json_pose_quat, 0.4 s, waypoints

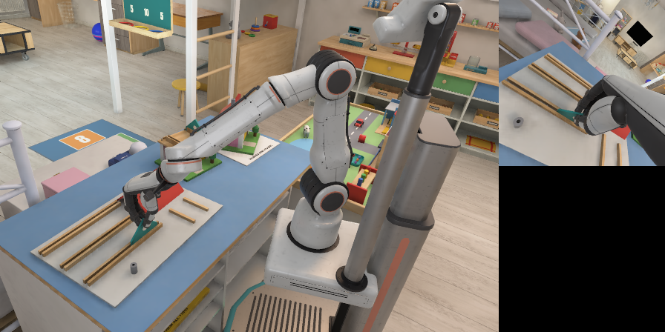R 559 165 77, -1 -1 -100, 95 -30 -1, 1, tips 23 58 176, 31 80 177, 7 80 175, -14 57 94, -30 56 84. Base. Camera 146 918 819, 13 -83 -53, -97 -21 9
{"arm": {"position": [0.559, 0.165, 0.077], "rotation": [0.000, 0.806, 0.592, -0.005], "gripper": 0.001, "thumb": [0.023, 0.058, 0.176], "index": [0.031, 0.080, 0.177], "middle": [0.007, 0.080, 0.175], "ring": [-0.014, 0.057, 0.094], "little": [-0.030, 0.056, 0.084]}, "base": [0.000, 0.000, 0.000]}

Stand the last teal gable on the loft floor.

{"arm": {"position": [0.567, 0.129, 0.122], "rotation": [-0.003, 0.765, 0.645, -0.003], "gripper": 0.000, "thumb": [0.024, 0.078, 0.168], "index": [0.030, 0.071, 0.174], "middle": [0.007, 0.072, 0.171], "ring": [-0.014, 0.057, 0.095]}}
